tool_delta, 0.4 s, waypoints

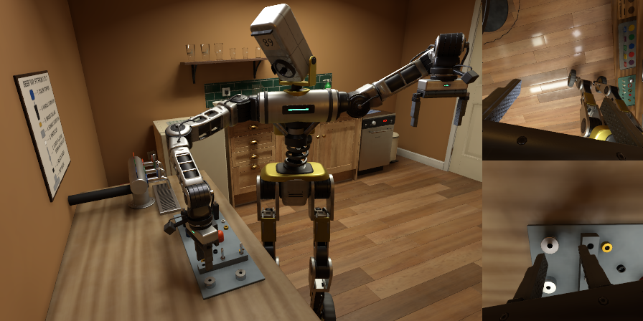R -133 562 718, 0 100 0, -56 0 83, 44. L 558 218 862, 0 100 0, -100 0 7, 110. Base. Camera 641, -2 34 94, 100 5 0

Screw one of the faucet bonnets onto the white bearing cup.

R500478508 L500500500 B500500500
